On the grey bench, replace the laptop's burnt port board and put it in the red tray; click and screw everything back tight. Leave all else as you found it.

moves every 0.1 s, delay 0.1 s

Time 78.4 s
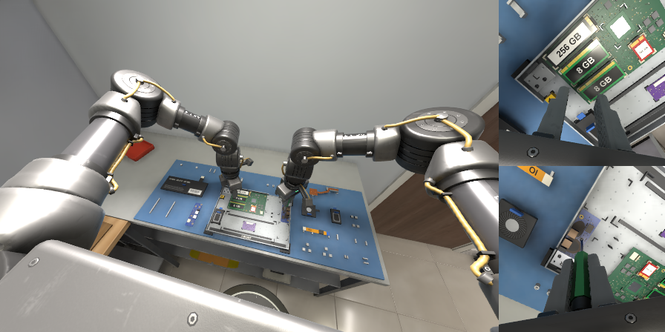C548 R539648333500600500416500447016e588551311 L485653348500600500538500407030e435547345 E514548

R500503500
R500502500
hold
hold
R500502500500492500500
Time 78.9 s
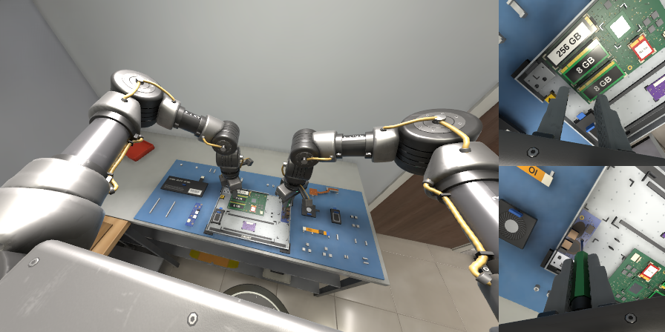C548 R539649334500600500416500446016e588552312 L485653348500600500538500407030e435547345 E514548

R500503500500482500500
R500503500500467500500
R500503500500454500500
R500503500500447500500e493487501
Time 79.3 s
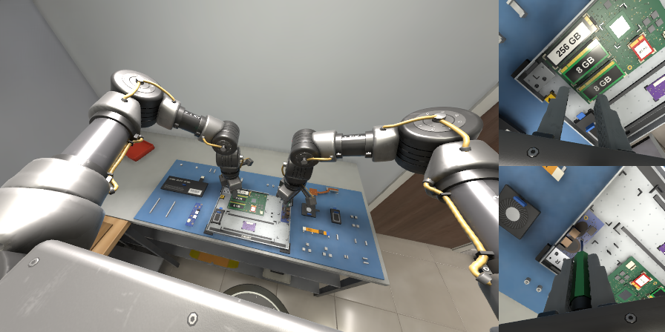C548 R539649334500600500431500427016e588551312 L485653348500600500538500407030e435547345 E514548

R500503500500446500500
R500503500500445500500
R500503500500445500500
R500503500500446500500e489489501
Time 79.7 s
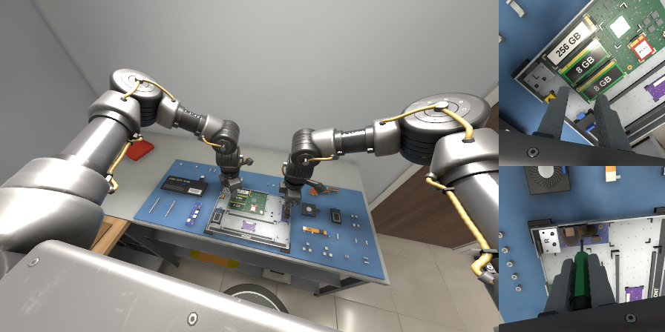C548 R539648334500600500500500400016e586544312 L485652348500600500538500407030e435547345 E514548

R500503500500446500500
R500503500500445500500
R500503500500445500500e496496500
R500503500500446500500e498499500
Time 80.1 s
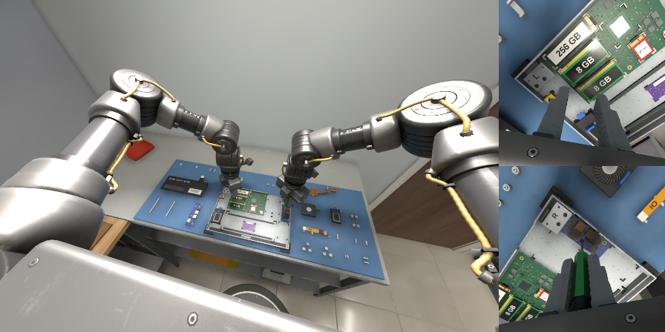C548 R539648334500600500577500436016e582539312 L485652348500600500538500407030e435547345 E514548

R500503500500446500500e501502500
R500503500500446500500
R500503500500446500500e502502500
R500503500500445500500
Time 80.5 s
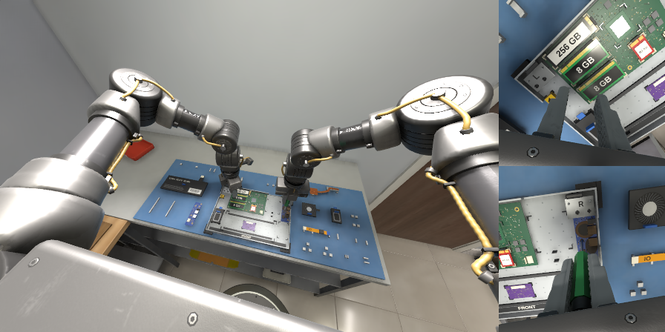C548 R539648334500600500600500498016e581538312 L485652348500600500538500407030e435546345 E514548

R500503500500445500500e503502500
R500503500500446501500
R500503500500447501500e503503500
R499503499500446500500e502502500
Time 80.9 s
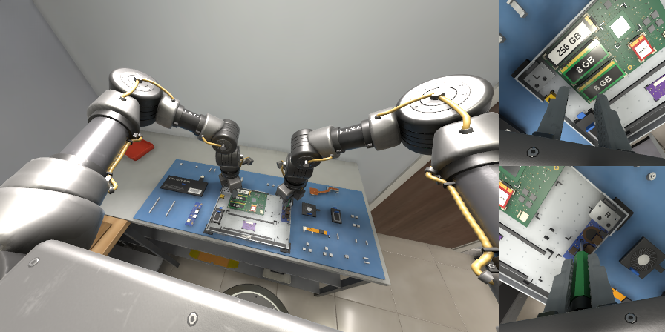C548 R539648334500600500573500569016e581538312 L485652348500600500538500407030e435546345 E514548

R499503499500445500500e502503500
R500503500500446500500e501501500
R500503500500446501500e503502500
R500503500500446501500e502500500
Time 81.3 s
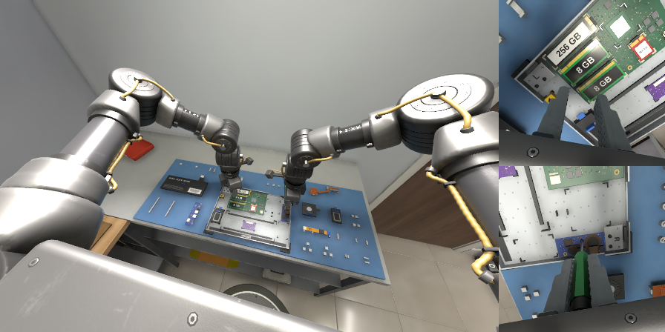C548 R539647334501600500504500600016e581538312 L485651348500600500538500407030e435546345 E514548

R500503500500445500500e502502500
R500503500500445500500
R500503500500449500500
R500503500500468500500
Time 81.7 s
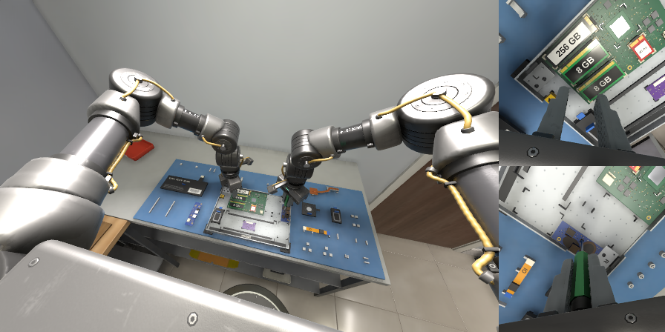C548 R539648334500600500433500574016e581537312 L485651348500600500538500407030e435546345 E514548

R499503500500487500500
hold
hold
R500499500500507500500
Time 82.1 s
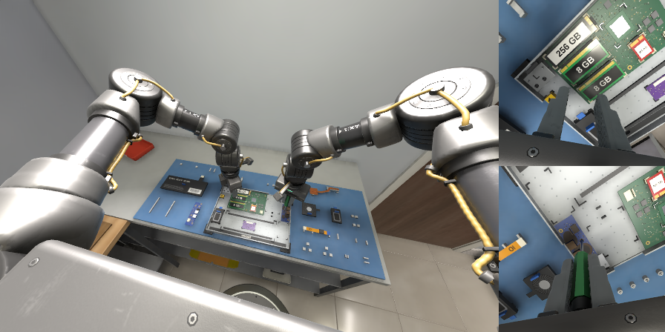C548 R539648334500600500415500552016e579536312 L485651348500600500538500407030e435546345 E514548

R500496500500518500500
R500496500500534501500
R500498499500548501500
R500500499500555500500
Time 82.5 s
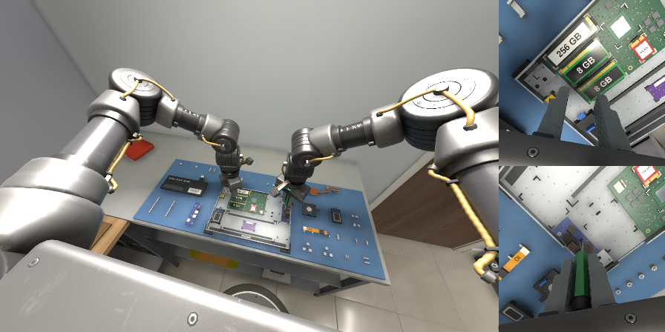C548 R539646333500600500438500578016e582538311 L485651348500600500538500407030e435546344 E514548

R500500500500558500500
R499500500500558500500
R500500501500558500500
R500500500500557500500
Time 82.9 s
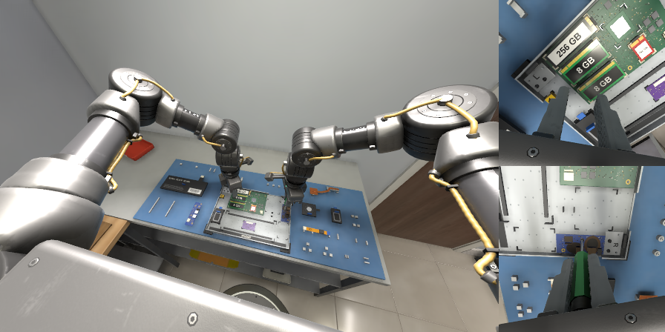C548 R539646333500600500505500600016e585543312 L485651348500600500538500407030e435546344 E514548

R500500500500557500500
R500500500500557500500e505510500
R500500500500558500500
R500500500500558500500
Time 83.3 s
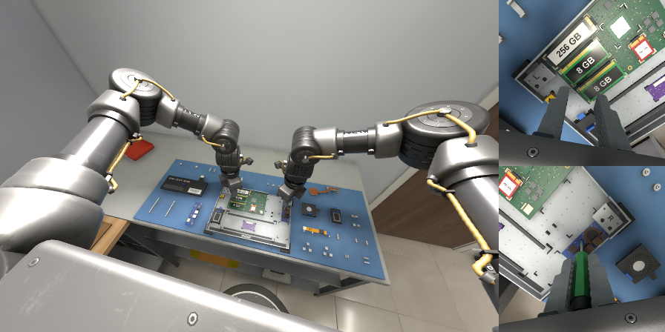C548 R539647333500600500577500563016e588549311 L485652348500600500538500407030e435547344 E514548

R500501499500557500500
R501500500500557500500e500503500 Le500500499
R501499500500557500500
R500499500500558500500e499498500 Le499500500
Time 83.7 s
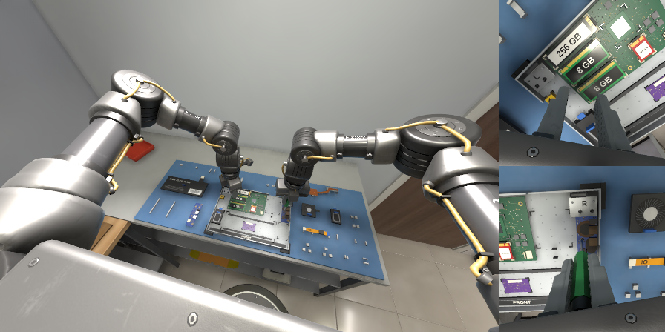C548 R539647333500600500599500486016e590553311 L485652348500600500538500407030e435546344 E514548

R500499500500558500500e499498501 L500499500
R499500500500558500500e499501500
R500501499499557500500e500502501
R501500500500558500500e500502500 Le498501500
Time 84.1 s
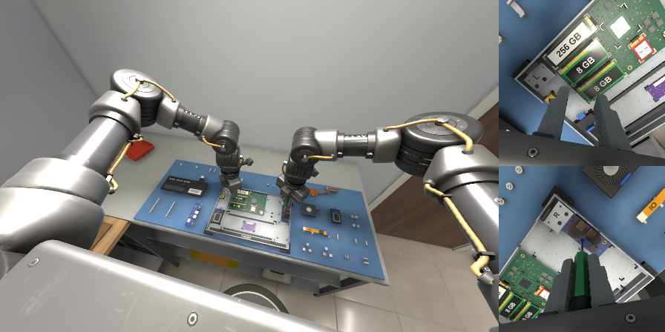C548 R539647334500600501556500417016e590553311 L485652348500600500538500407030e435547345 E514548

R500499500500557500500e499497501
R500499499500557500500
R500500499500554500500e500501500 Le500500500
R500502499500535500500e499498501
